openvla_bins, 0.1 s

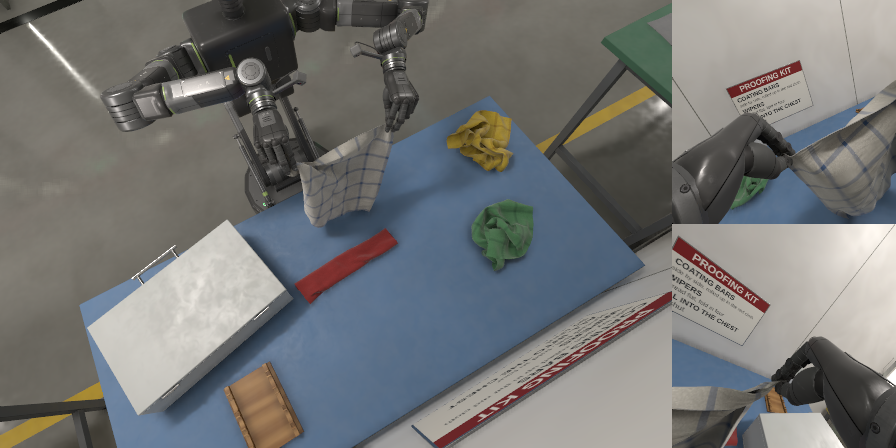R -108 -131 889, 25 82 51, 17 48 -86, 0, tips 13 37 125, 24 44 123, 6 49 126, -10 43 56, -22 41 51. L 144 -256 1002, -9 83 56, -34 -55 76, 0, tips 14 -41 124, 23 -47 125, 6 -48 126, -10 -43 56, -22 -42 51. Base. Camera 2019, -6 -38 -92

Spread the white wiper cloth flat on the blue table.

128 128 130 128 125 119 0 128 128 128 128 128 128 128 128 128 128 128 128 128 128 128 131 126 123 128 133 124 0 128 128 128 128 128 128 128 128 128 128 128 128 128 128 128 128 128 128
